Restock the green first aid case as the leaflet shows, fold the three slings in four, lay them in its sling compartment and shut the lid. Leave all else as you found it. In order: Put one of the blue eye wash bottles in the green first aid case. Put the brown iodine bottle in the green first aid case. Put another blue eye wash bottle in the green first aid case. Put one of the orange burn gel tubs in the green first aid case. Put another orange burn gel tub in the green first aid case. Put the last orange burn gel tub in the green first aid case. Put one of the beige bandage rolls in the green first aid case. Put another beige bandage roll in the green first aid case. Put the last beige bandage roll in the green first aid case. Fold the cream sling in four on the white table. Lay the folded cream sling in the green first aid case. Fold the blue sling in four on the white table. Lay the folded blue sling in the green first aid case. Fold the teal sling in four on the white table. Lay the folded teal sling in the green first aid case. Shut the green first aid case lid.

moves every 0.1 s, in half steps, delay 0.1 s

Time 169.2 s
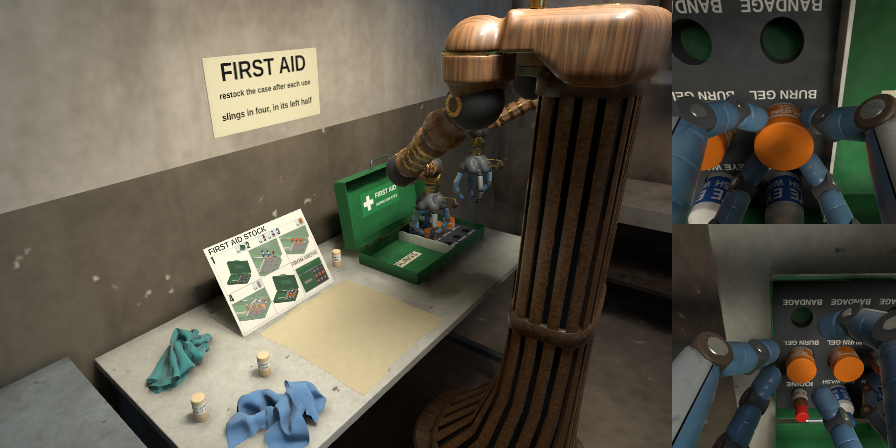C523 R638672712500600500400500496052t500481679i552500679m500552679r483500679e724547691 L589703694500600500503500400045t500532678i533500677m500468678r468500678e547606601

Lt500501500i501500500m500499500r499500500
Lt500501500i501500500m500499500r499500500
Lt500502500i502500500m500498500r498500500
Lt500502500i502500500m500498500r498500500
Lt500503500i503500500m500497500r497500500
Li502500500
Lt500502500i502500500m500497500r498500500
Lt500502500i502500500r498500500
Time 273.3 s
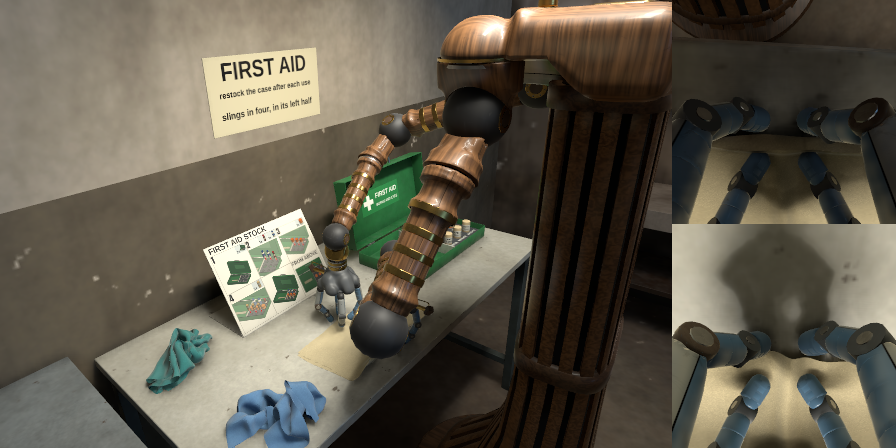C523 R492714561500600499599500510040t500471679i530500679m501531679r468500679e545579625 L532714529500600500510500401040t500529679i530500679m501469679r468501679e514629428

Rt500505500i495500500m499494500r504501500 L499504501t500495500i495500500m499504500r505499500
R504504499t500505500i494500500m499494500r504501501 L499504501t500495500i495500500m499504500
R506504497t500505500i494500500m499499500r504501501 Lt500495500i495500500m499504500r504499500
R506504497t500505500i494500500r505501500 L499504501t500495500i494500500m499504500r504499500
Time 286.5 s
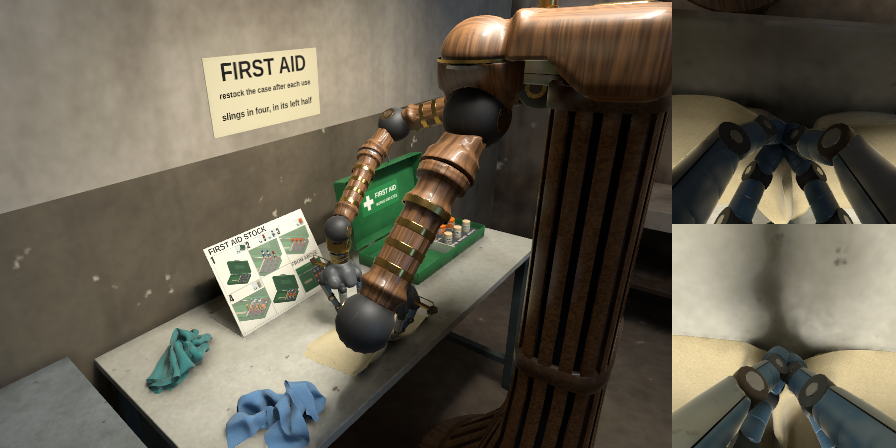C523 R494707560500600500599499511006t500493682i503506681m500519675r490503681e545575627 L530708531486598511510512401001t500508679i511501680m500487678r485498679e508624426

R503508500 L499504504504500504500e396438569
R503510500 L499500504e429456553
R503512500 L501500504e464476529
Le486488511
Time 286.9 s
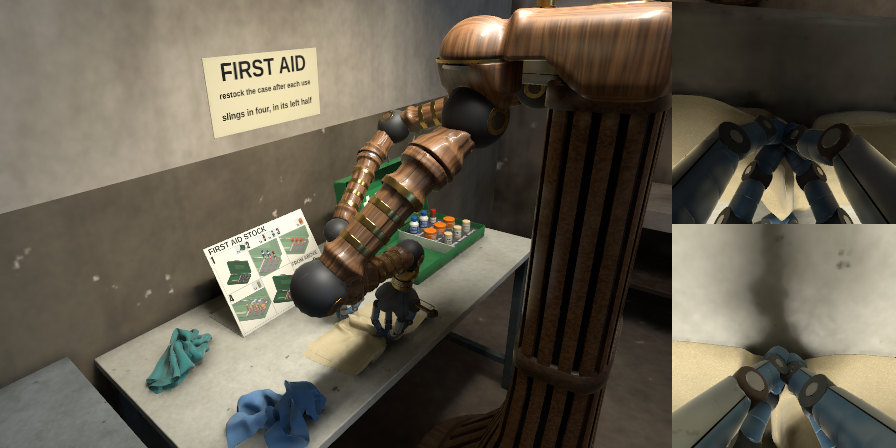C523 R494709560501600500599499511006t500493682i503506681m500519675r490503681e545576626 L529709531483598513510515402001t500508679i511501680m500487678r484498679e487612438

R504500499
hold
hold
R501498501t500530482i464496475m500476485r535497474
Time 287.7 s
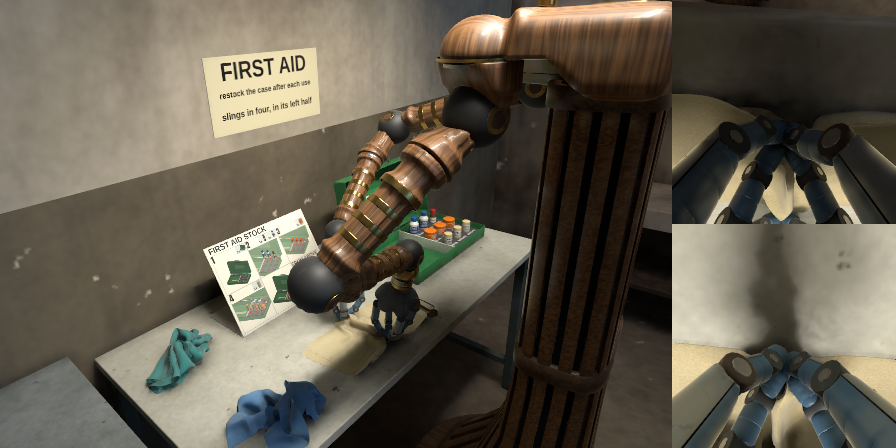C523 R494710560500600501599500511019t500487682i508504680m499526675r484501678e545577626 L529709532484598513510515402001t500508679i511501680m500487678r484498679e486611440

R503496500503500503500t500466498i542497499m500527503r467500500
Rt500482497i519498498m500514500r485500498
R503496500501500501500m500508500
R501496501503500503500
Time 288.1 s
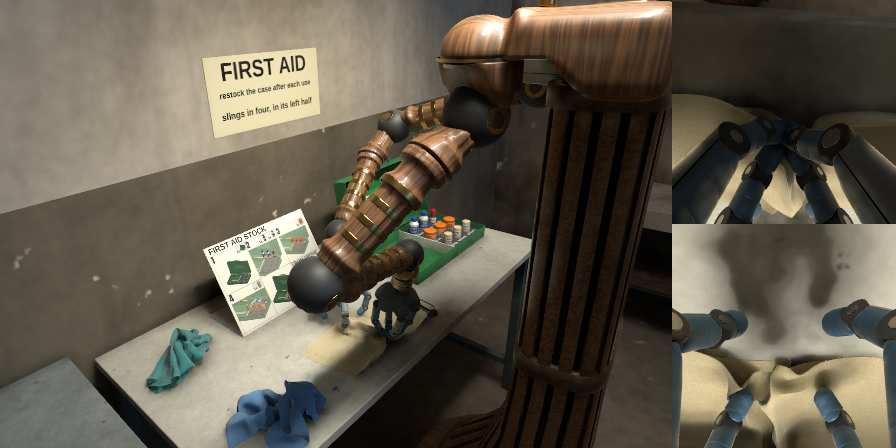C523 R494710560499600502599501511093t500444680i557500679m500557679r442500679e544576625 L529709532484598513510515402001t500508679i511501680m500487678r484498679e486611440

Rr499500500
R501498501500500503500
R503496503501500504500
R504496501
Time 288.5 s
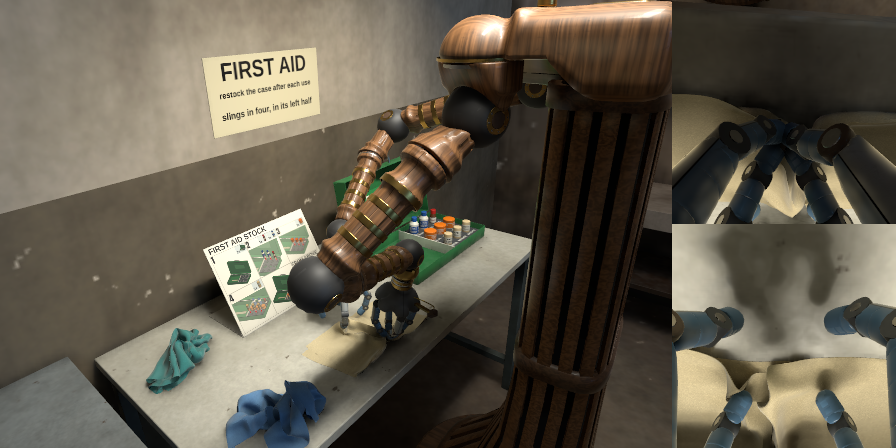C523 R493709560497600503599503511100t500440679i559500679m500559679r441500679e544575625 L529709532484598513510515402001t500508679i511501680m500487678r484498679e486611440

R503496500503500503500
hold
R503496500501500501500
R501496501503500503500e494494494
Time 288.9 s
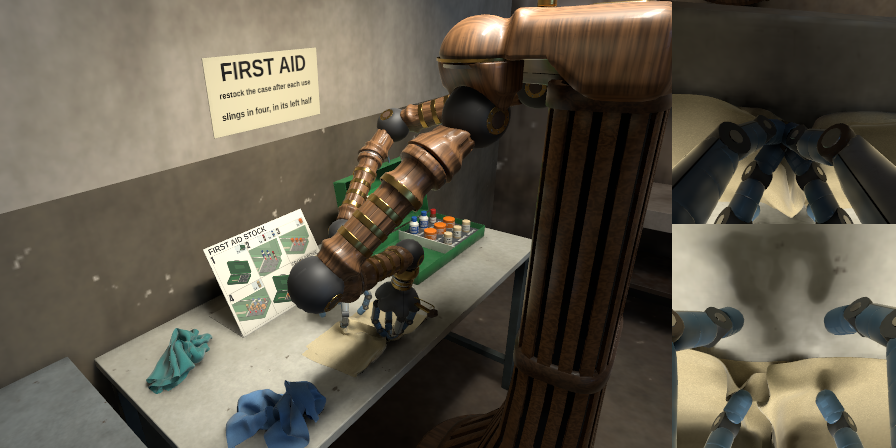C523 R494709560495600505599504511100t500440679i559500679m500560679r440500679e544575625 L529709532484598513510515402001t500508679i511501680m500487678r484498679e486611440

R501496501e494492494
R500494500501500501500
R501496501503500503500
R503496500
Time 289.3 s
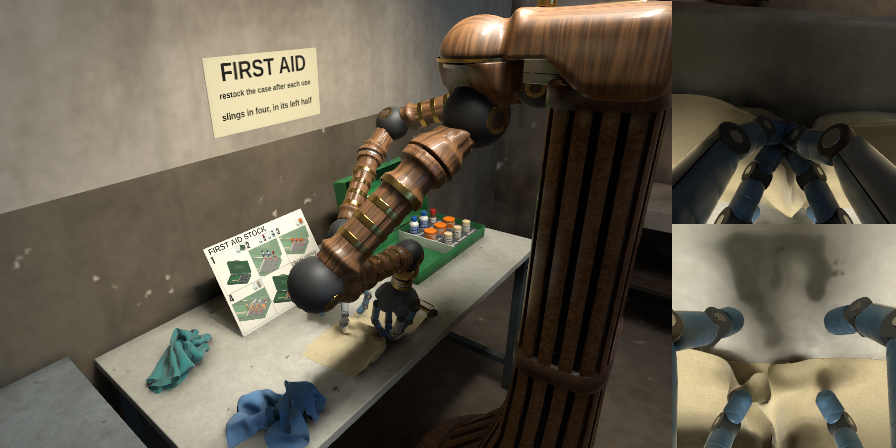C523 R493708561493600507599506511100t500440679i559500679m500560679r440500679e543573625 L529709532484598513510515402001t500508679i511501680m500487678r484498679e486611440

R503496500500500503500
R503496500501500504500
hold
R501496501501500501500
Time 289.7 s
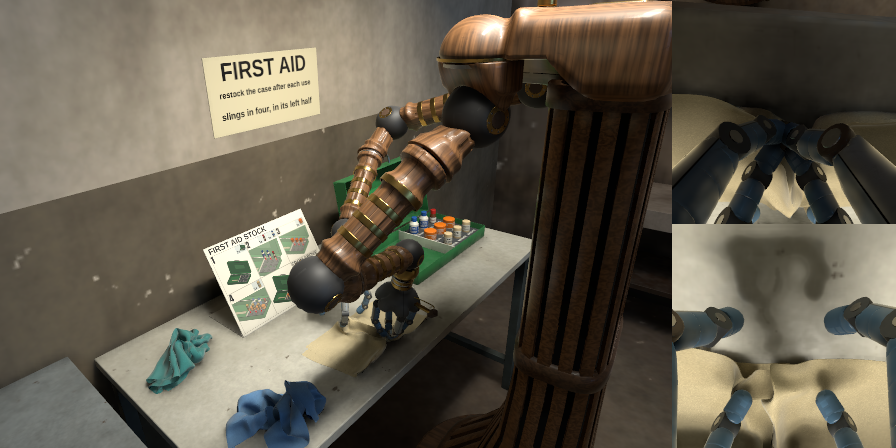C523 R493708561491599508599508511100t500440679i560500679m500560679r440500679e543573625 L529709532484598513510515402001t500508679i511501680m500487678r484498679e486611440

R501496501503500503500
hold
R503496500501500501500
R501496501501500501500
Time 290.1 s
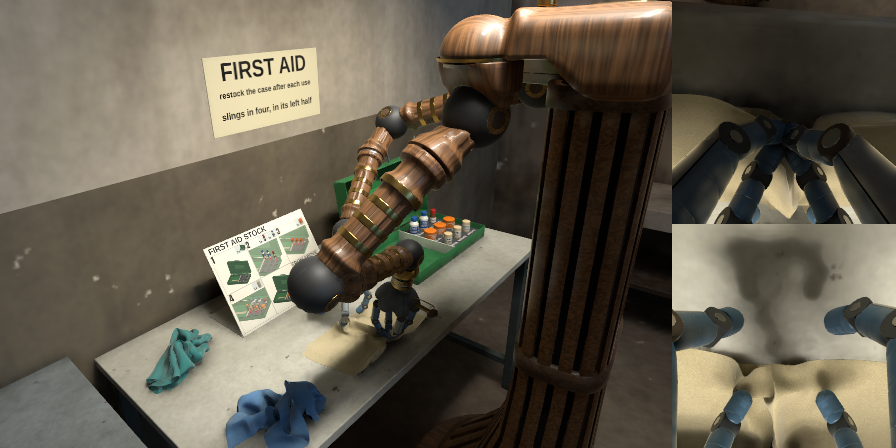C523 R493707561490599509599509511100t500440679i560500679m500560679r440500679e543572624 L529709532484598513510515402001t500508679i511501680m500487678r484498679e486611440

R501498501501500501500
R503498500501500501500
hold
hold
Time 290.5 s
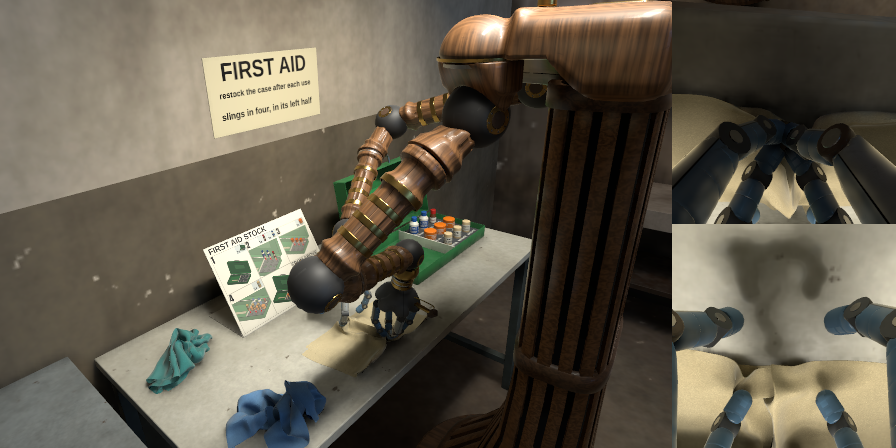C523 R493707561489599510599510512100t500440679i560500679m500560679r440500679e542572624 L529709532484598513510515402001t500508679i511501680m500487678r484498679e486611440

hold
L501498501501500501500t500480486i468499477m500527481r530502479
L501496501t500498494i489499489m500508492r511502490
L501496501501500501500t500516499i515499497m500486499r489502498
Lt500527502i523498500m500478502r481501500
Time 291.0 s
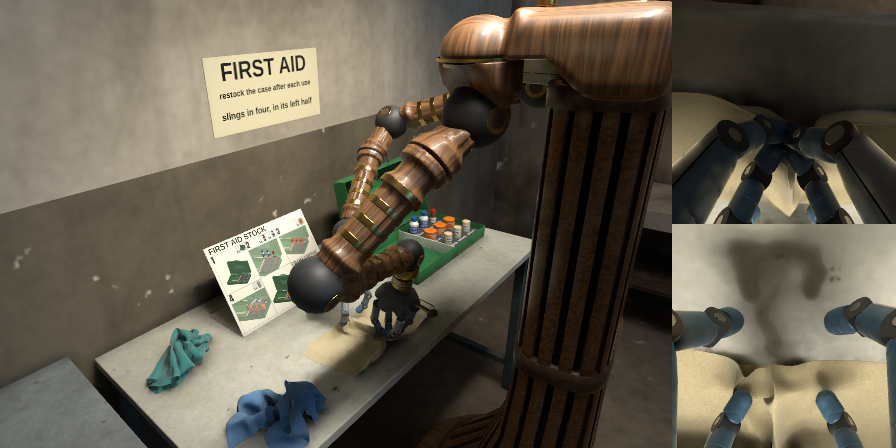C523 R493707561489599510599510512100t500440679i560500679m500560679r440500679e542572624 L529709532483598514510515402004t500510678i512502679m500487676r484500678e486611440

Lt500524502i526498501m499476504r479500502
Li516499502m500486503r486500502
Lt500503499i506500501m500496501r495500501
hold
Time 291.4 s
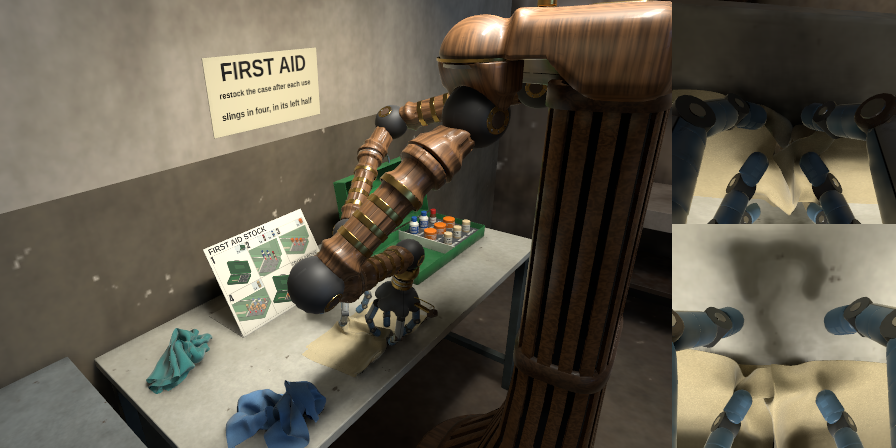C523 R493707561489599510599510512100t500440679i560500679m500560679r440500679e542572624 L529709532483598514510516402051t500535679i535500678m500464679r464500679e486611440

Li499500500r501500500
hold
R503496500t500503500i497500500m500497500r503500500 L503498500
R503492500t500509500i492500500m500492500r508500500 L503492500
R503486500t500512500i488500500m500488500r512500500 L503484500
R507476501t500512500i488500500m500488500r512500500 L503470500
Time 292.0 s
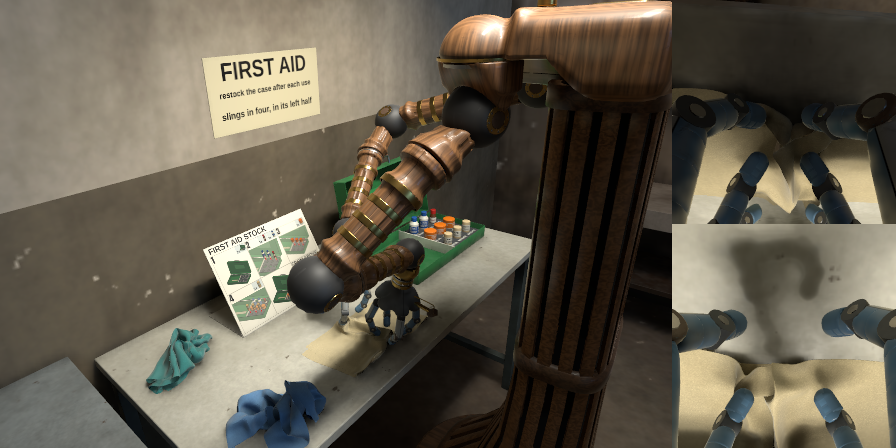C523 R493706561489599510599510512090t500446679i555500679m500555679r445500679e542572624 L529708532483598514510516402050t500535679i535500679m500465679r465500679e485611440

R513470504t500512500i488500500m500488500r512500500 L500458500
R528476509499500499500t500511500i488500500m500488500r512500500 L487458499497500497500
R544488510496500496500t500506498i492500498m500492498r508500498 L475464497496500496500
R549496510496500496500t500502500i499500500m500499500r501500500 L458480497494500494500
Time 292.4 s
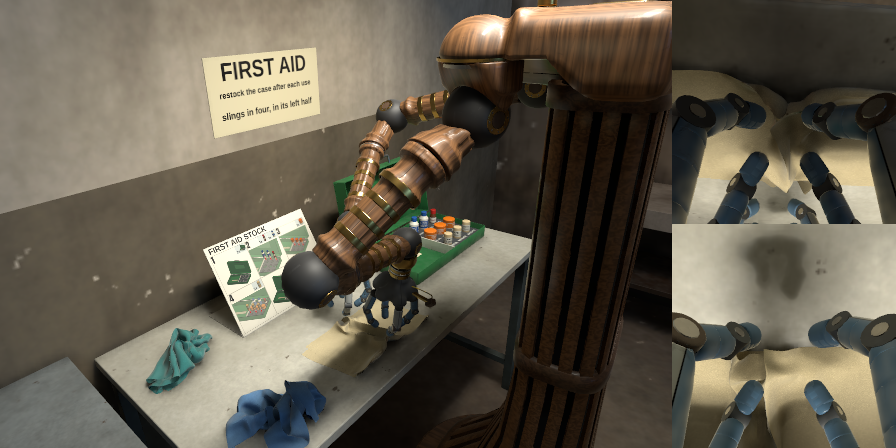C523 R496701562489599510599510512064t500459679i542500679m500542679r458500679e543568628 L528700532484598513510515402050t500535679i535500679m500465679r465500679e483608438

R551500512496500496500t500501500i498500500m500498500r502500500e515494527 L446498497492500491500
R552502513496500493500t500510497i487500496m500487496r513500496 L439508495490500490500
R549500513t500501500i499500500m500499500r501500500 L439508495493500490500
R551500512496500496500t500503499i496500499m500495499r504500499 L442506495493500490500
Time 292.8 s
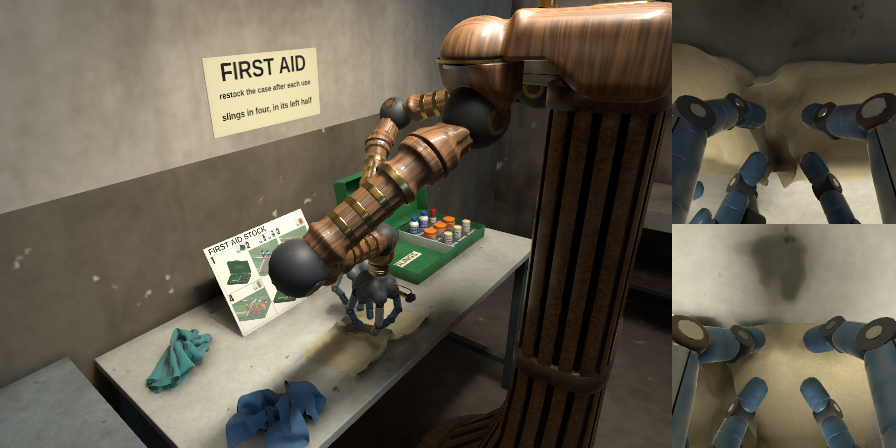C523 R507701565493600507599507512053t500464678i536500678m500536678r464500678e547567634 L516699530490599508511509401050t500535679i535500679m500465679r465500679e478600436

R564502510494498494500t500495502i505500502m500505502r494504503 L431510492492498491500m495501500
R575502508494492497500r494513503 L415514491490492490500m485501500
R566502502494488503500r490511503 L424508497489488483500m485495501
R552502510494492500500i502500501m500502501r497503501 L439508495490492484500m495498500
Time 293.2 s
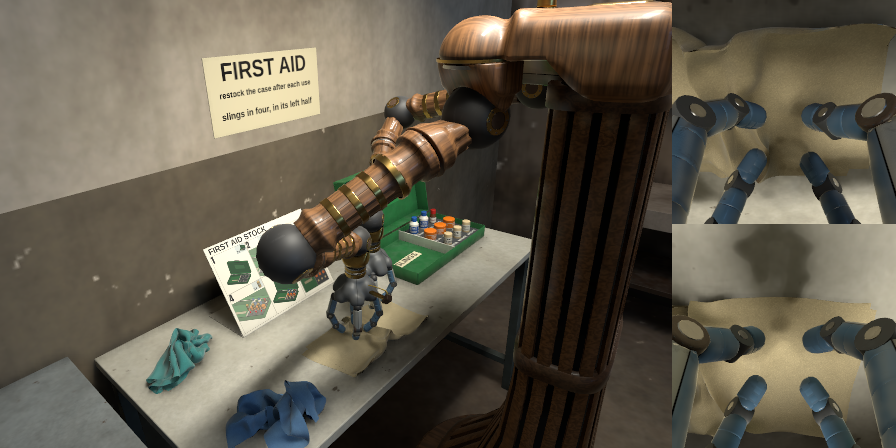C523 R519701567498600504600501509053t500463679i536500678m500536678r463499679e551568640 L501701528497600502509502400049t500535679i535500679m503466678r465500679e474592436

R549504510494496497500r500499500 L443510494492496489500m498499500
R541518510 L456524495494498491500m501500500
R530532507499500499500r501499500e521534510 L469538497494500494500
R517536503e527552507 L486544497
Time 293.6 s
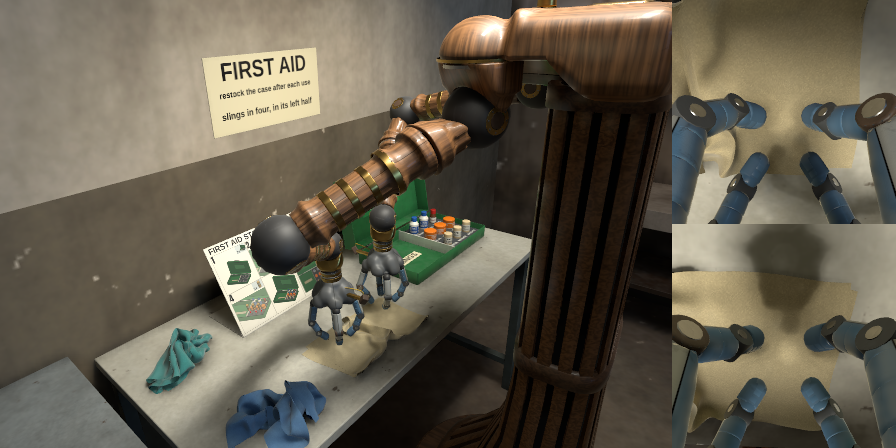C523 R528703570499600501599500511055t500462679i537500679m500537679r462500679e556569646 L491705527505600497511496401050t500535679i535500679m499465679r465500679e471588437

R507536501e520546500 L499542499
R503526500e506524494 L504530499
R501514501e500512494 L503516500
R503506500e500506497 L503508500
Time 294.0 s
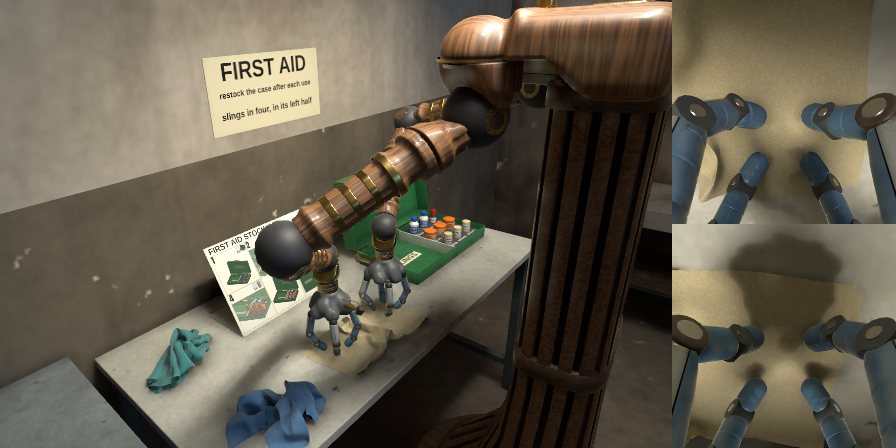C523 R529711570500600500599500511055t500462679i537500679m500537679r462500679e560577646 L488714527506600495511495401049t500535679i535500679m500466678r466501678e472592440

R503502500500500500500e501504499 Lm500499501r499499501
hold
Lr498498502
Lm499498502
Lm499497502
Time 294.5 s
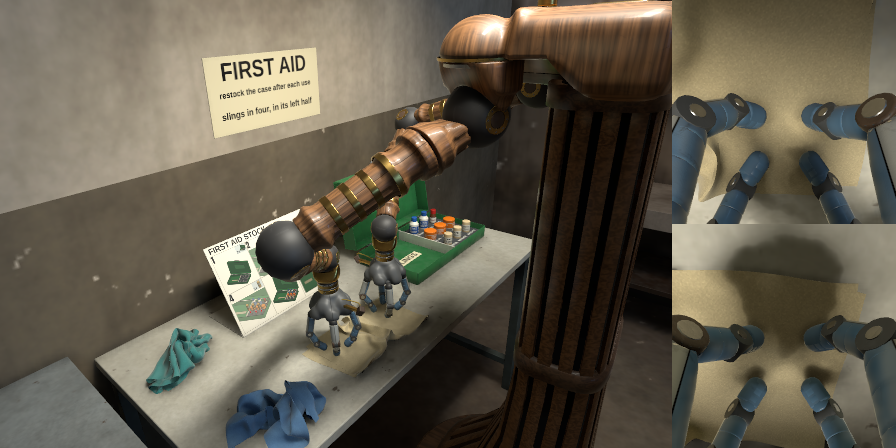C523 R529712570500600500599499511055t500462679i537500679m500537679r462500679e561578646 L488714527505600496511495401049t500535679i535500679m501467678r467501678e473592440

R503500500 Lr497497502
R503502500 Lm498497502
R503502500 Lm498496502
R501502501 Lr496497502
R501504501
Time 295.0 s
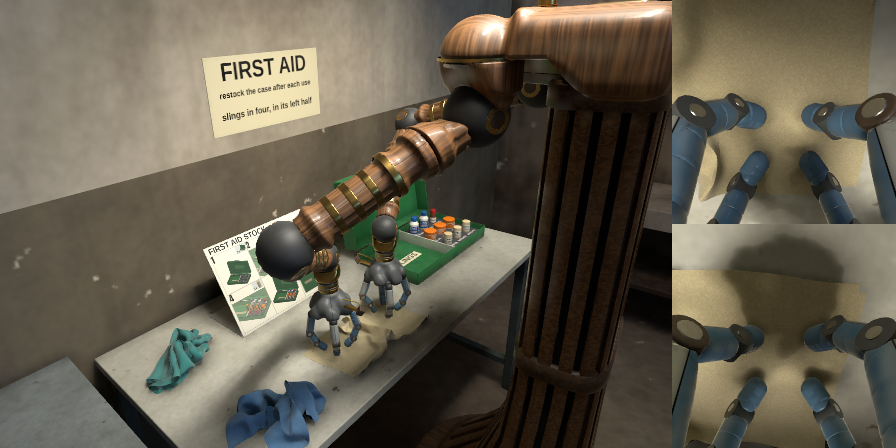C523 R530713570500600500599500511055t500462679i537500679m500537679r462500679e561579646 L488714527505600496511495401049t500535679i535500679m501467678r467501678e473592440

R503504500 Lm498496502
R503504500
Lm498495502r495497502
hold
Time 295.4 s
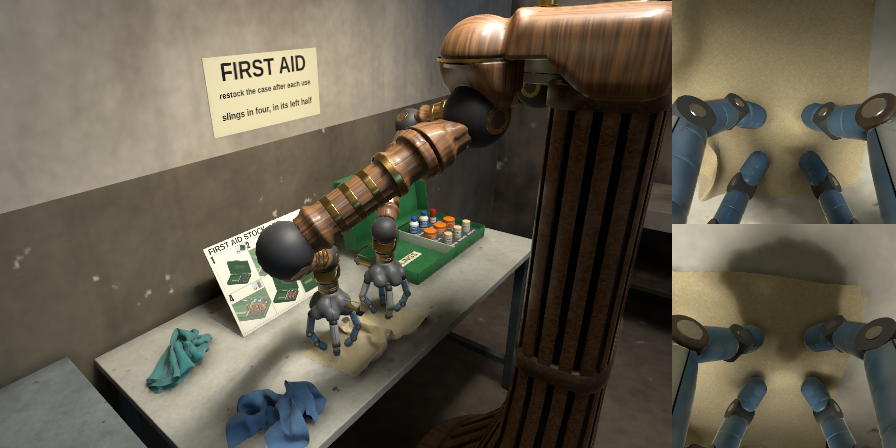C523 R529714570500600501599500511055t500462679i537500679m500537679r462500679e561579646 L488714527505600496511495401049t500535679i535500679m500466678r466500678e473592440

R501500499 Lr495497503
Lm498495502
Lr495497503
L503506500m498495502
L503504500r494497502
L503502500m498495502
L503500500
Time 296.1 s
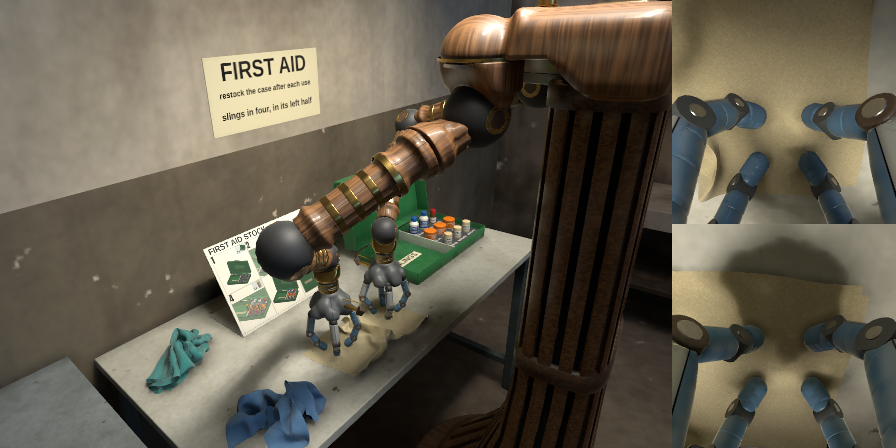C523 R529714570500600500599500511055t500462679i537500679m500537679r463500679e561580645 L488714527505600496511495401050t500535679i535500679m500465679r466500679e473592440

Lr494498502
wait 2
Lm500497501r496500502
hold
Lr497501502
hold
Lm501498501r497501501
R503502500
R503504500 Lm501499501r497501501
R503504503 Lr497502501
Lm501499500
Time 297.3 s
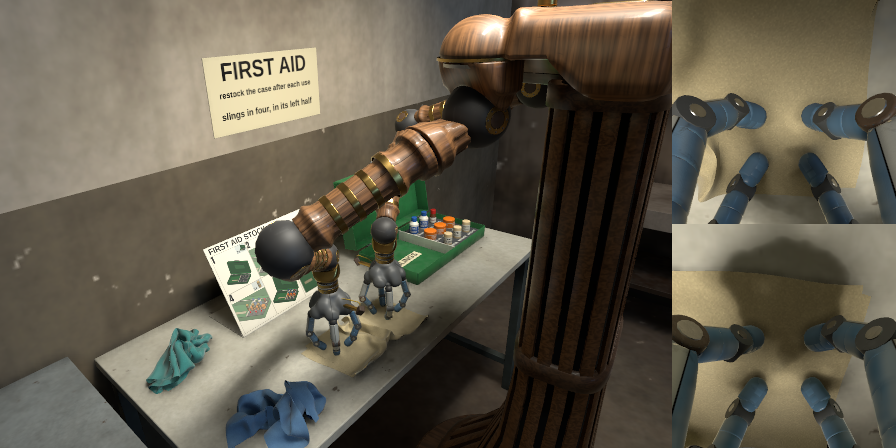C523 R529714570500600500599500511055t500463679i537500679m500537679r463500679e561580645 L488713527506600496511495401051t500535679i535500679m499464679r465499679e472592440

hold
Lm501499500
hold
Lm501500500
R503504500r499499500 Lr498502500
Rt500500501
hold
Lm501500500
Lr499501501
hold
L501500496m500500501
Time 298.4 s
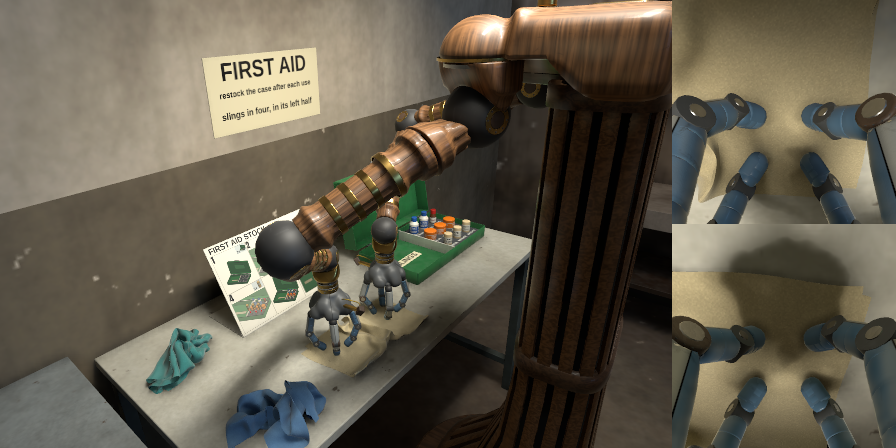C523 R529714570500600500599500511054t500463679i537500679m500537679r463500679e561580646 L488714527506600496511495401051t500535679i535500679m500465679r464500679e472592440

Rr499500501 L499500493r499501501
L497500491500500500500
Rt500499500 L494500489501500501500
L492500489m499500500
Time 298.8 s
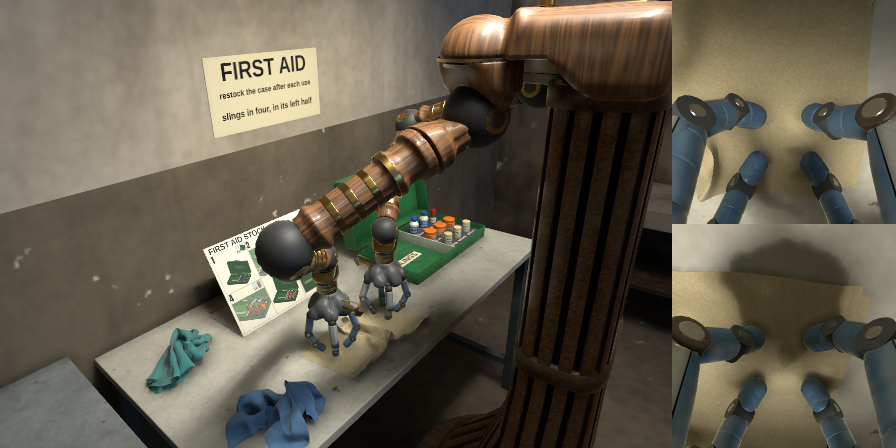C523 R529714570500600500599500511054t500463679i537500679m500537679r463500679e561580646 L487714526506600496511496401050t500535679i535500679m501465679r465501679e473592439

L493500490
Rt500499500 L494500489500500503500r499500501
L493500487
L493500487
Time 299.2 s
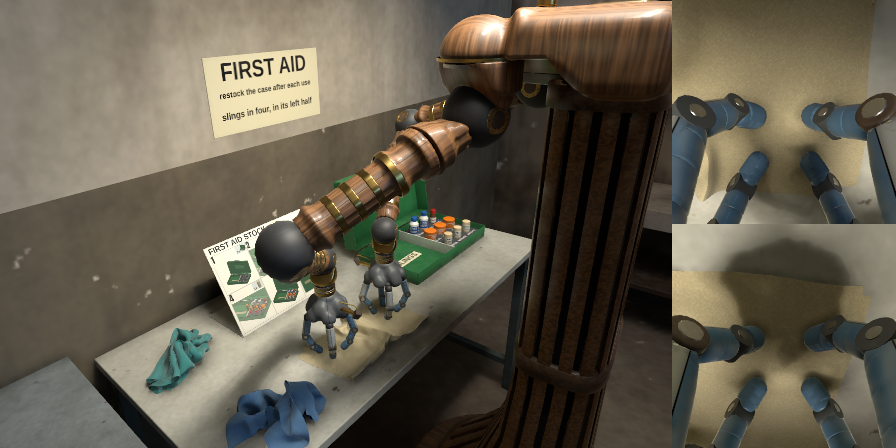C523 R529714570500600500599500511055t500463679i537500679m500537679r463500679e561580646 L485714523504600497511496401050t500535679i535500679m500465679r465501679e473591437

L492500489501500501500r498500500
L492500489
Rt500499501 L493500487
Rr498501501 L494500489
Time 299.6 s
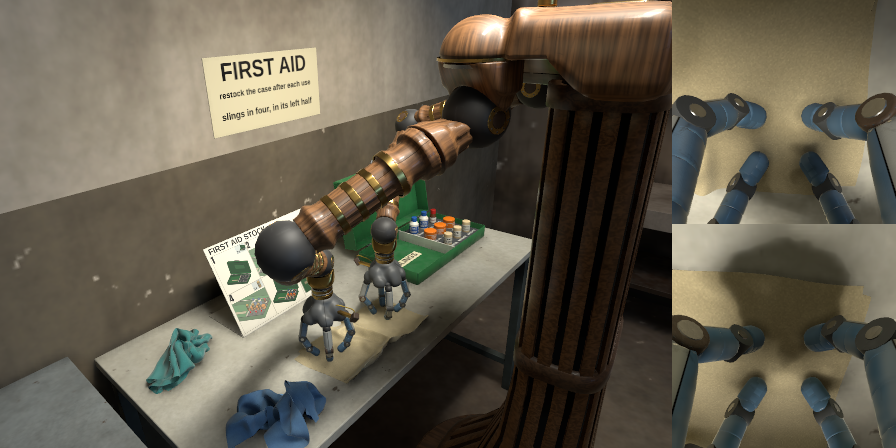C523 R529714570500600500599500511055t500463679i537500679m500537679r463500679e561580646 L483714521504600498511497401050t500535679i535500679m500465679r465500679e474590434

L493500490501500501500
L493500490
L493500490500500503500m499500500r499500501
L492500489
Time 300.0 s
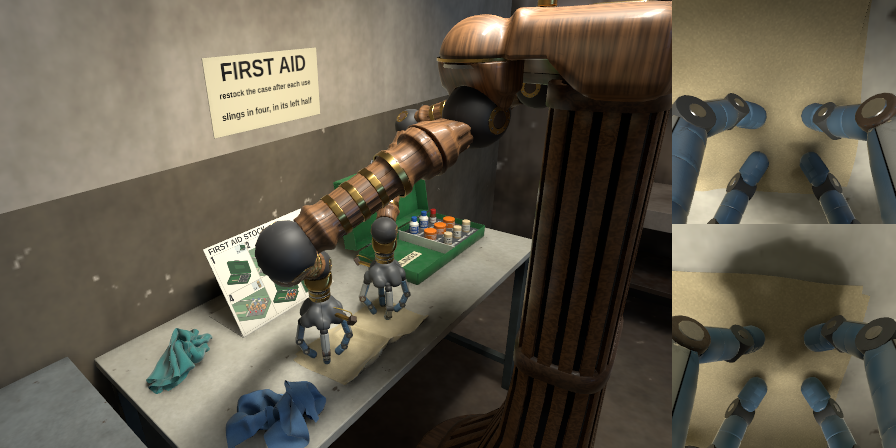C523 R529714570500600500599500511054t500463679i537500679m500537679r463500679e561580646 L481714518503600499510498401050t500535679i535500679m500465679r465500679e474589431

L492500489501498501500
L493502487r499500500
Rt500498500 L494502489501500501500r499500500
L493500490
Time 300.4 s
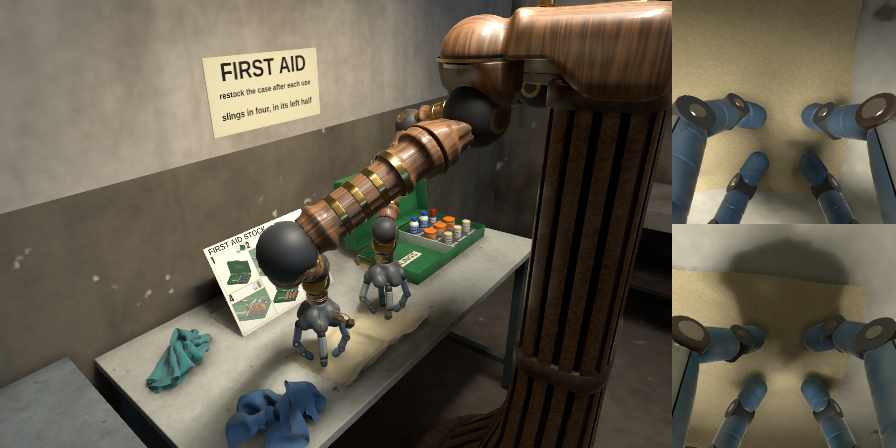C523 R529714570500600500599500511054t500463679i537500679m500537679r463500679e561580646 L479714516502600500511499401050t500535679i535500679m500465679r466500679e475588429

L493500490m499499500
Rm499501501r497501501 L494502491500500503500
Rt500499501 L497502494
L499500496m499500500
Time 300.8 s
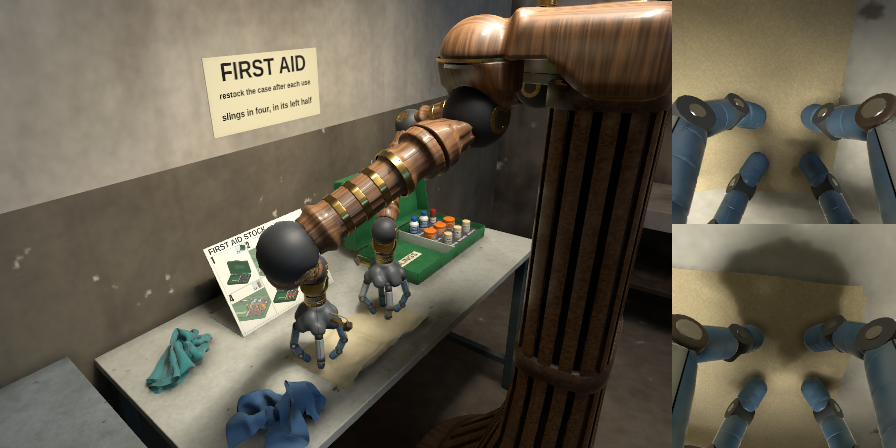C523 R529714570500600500599500511056t500462679i537500679m500537679r463500679e561580646 L477714514500600500511500401049t500534678i535500679m500465679r465500679e476587427

Rt500500501
Lt500501501
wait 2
R504500501t500494500i505500500m499507500r492500500 L503496500t500508501i506500500m499494500r492501501
R504494501t500486500i511500500m499514500r485500500 L503488500t500516500i511500500m500487499r485501500
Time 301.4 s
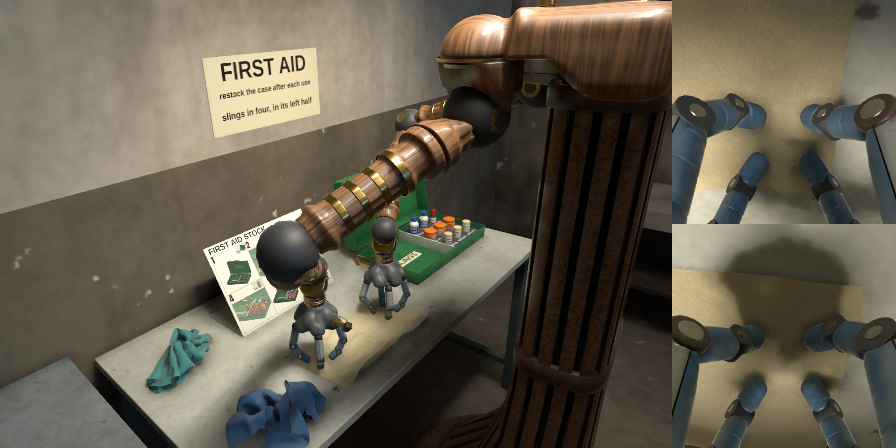C523 R529714570500600500599500511055t500463679i537500679m500537679r462500679e561580646 L477714514500600500511500401049t500534679i535500679m500465679r465500679e476587426

R504482501t500481499i514500500m500517499r480500499 L503474500t500520500i516500500m500483500r483500500
R501470501t500490500m501510500r490500500 L504464501t500512499i513500500m501487500
R497462500t500498500r498500500 L516460502t500504500m501493501r494500500
R492462494 L527464502
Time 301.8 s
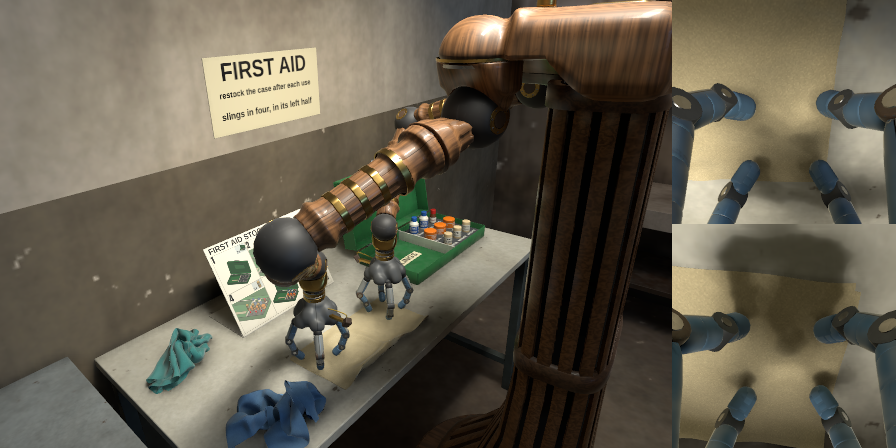C523 R529711570500600500599500511085t500447679i548500679m499551679r447500679e561577647 L477710513500600500511500401080t500552679i547500679m499452678r451500679e475584425

R479474490501500501500 L540478503
R468488487 L549492505500502500500
R460496486501502501500 L554500503
R459498484 L554500503
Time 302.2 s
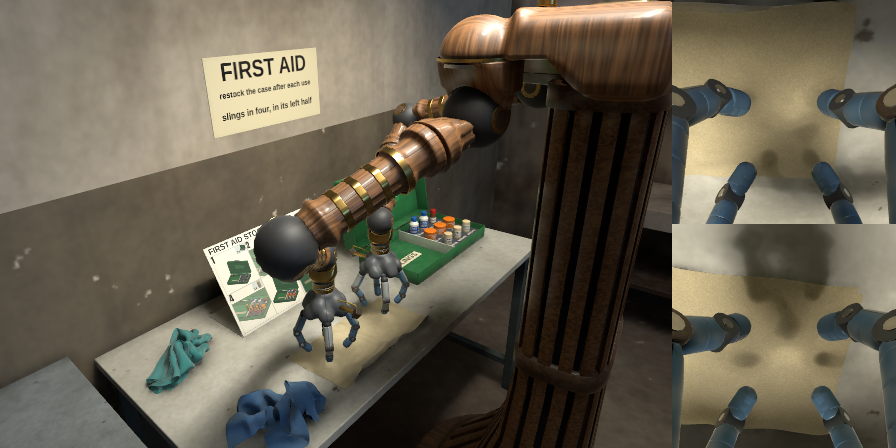C523 R526705568500600501599500511086t500448679i552500679m500553679r447500679e558574645 L483704514500600500511500401086t500553679i552500679m500447679r447500679e476583423

R462500484503500503500 L555500505
R462498484 L555500505500502500500
R462498487501502504500 L555500505
R462498487 L554498503
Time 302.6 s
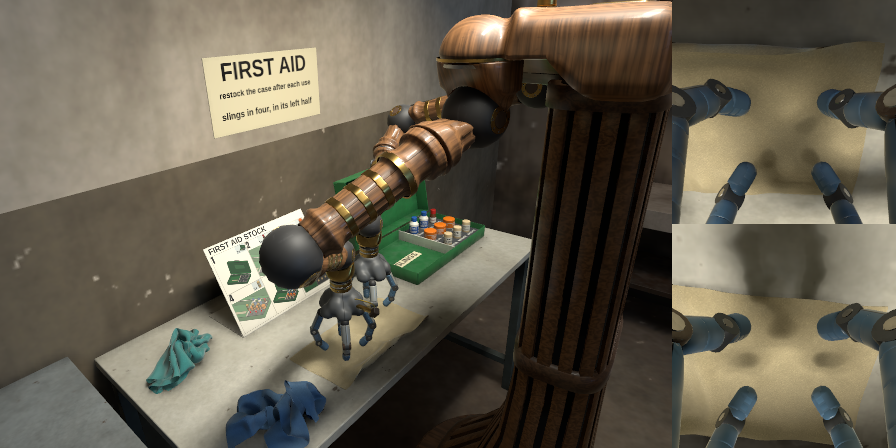C523 R515705564499600503599501510086t500448679i552500679m500553679r447500679e553575640 L496705515500600500510500400086t500553679i552500679m500447679r447500679e478588424

R462498487 L554498503
R462498484503500503500 L554500503500502500500
R462500484e476500467 L552500505e500518517
R459498481501502504500r499497500 L558500505499502499500e501520518
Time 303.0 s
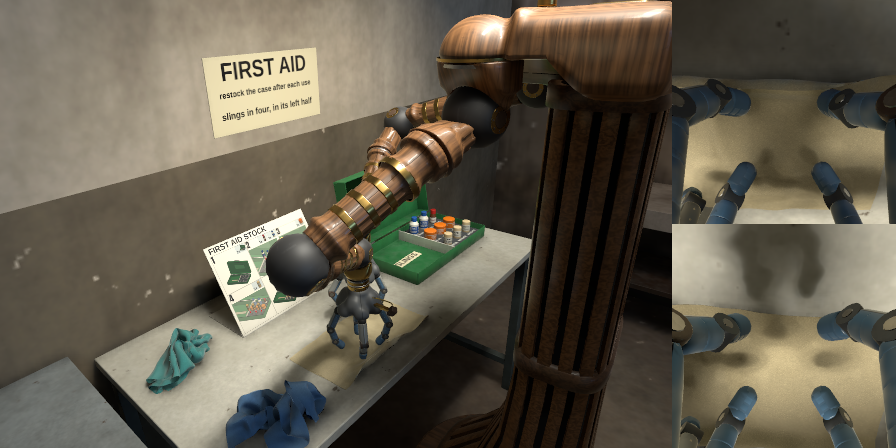C523 R506705562497600504600502509086t500448679i552500679m500553679r449502679e550576634 L507705516500600500509500400085t500553679i552500679m498448679r447500679e480593425

R456494478 L562500509m505496500
R462498484503504503500 L557500506
R463500486 L554500503499502501500
R463500486 L552500505
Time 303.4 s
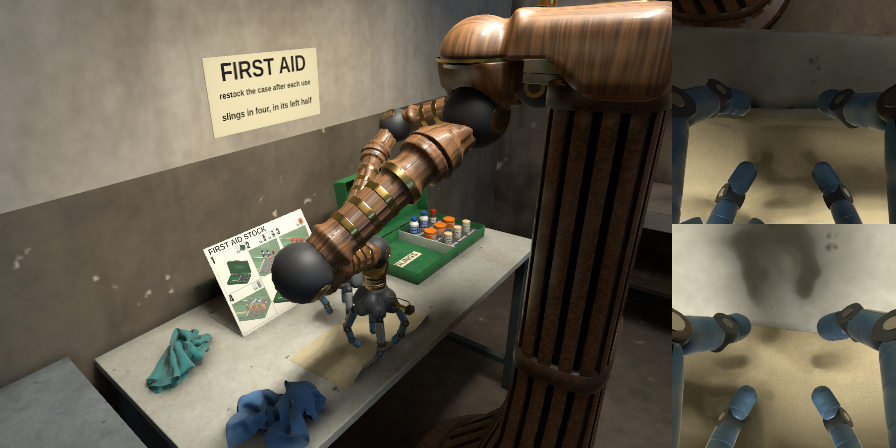C523 R498705558496600505600504509086t500448679i552500679m500553679r448500679e545576627 L518705517500600500509500400085t500553679i552500679m500448679r447500679e482598428

R469510488501500504500 L548510503500502500500
R477524491 L541520502500502500500
R489530494 L525530500
R499530499 L510534501
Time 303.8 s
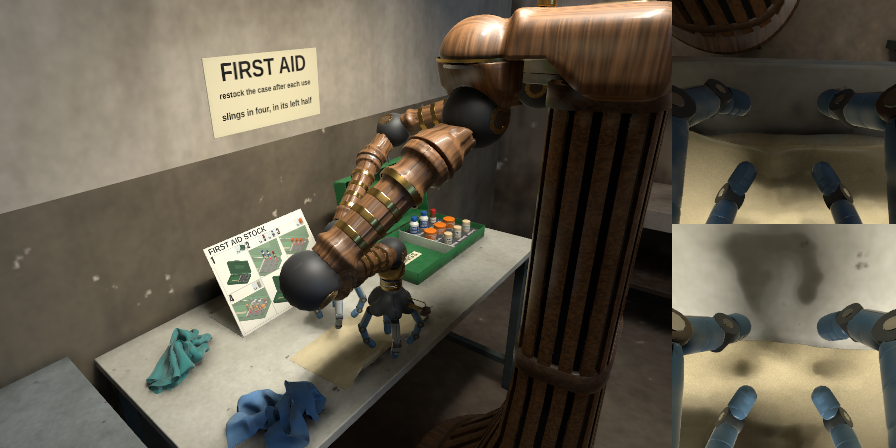C523 R490707555494600506600505508086t500448679i552500679m500553679r448500679e543579621 L528706518500600500507500400085t500553679i552500679m500448679r447500679e484604431

R503522503 L503526500
R504512501 L504514501
R503504500 L503506500
Lr501500500
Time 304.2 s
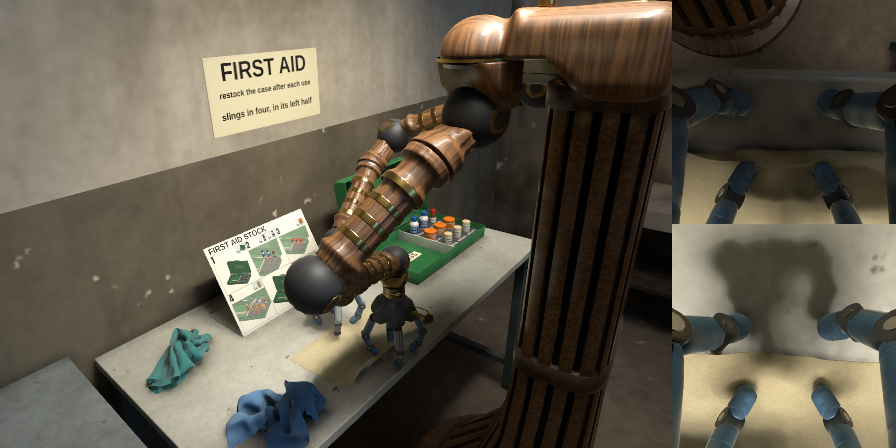C523 R489713555494600506600506508086t500448679i552500679m500553679r448500679e544582619 L531713518500600500507500400085t500553679i552500679m500448679r447500679e486607432

hold
Lm499500500
hold
hold
R503502500 L503502500
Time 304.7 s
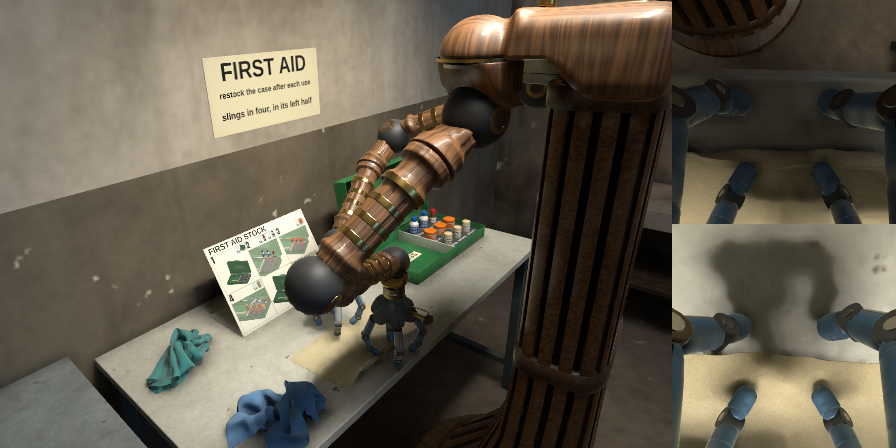C523 R489713555494600506600506508086t500448679i552500679m500553679r448500679e544583619 L530713518500600500507500400085t500553679i552500679m500448679r448500679e486607432

hold
R503504500m500499500 L503502500
Rr499501500 L501504501m501500500
hold
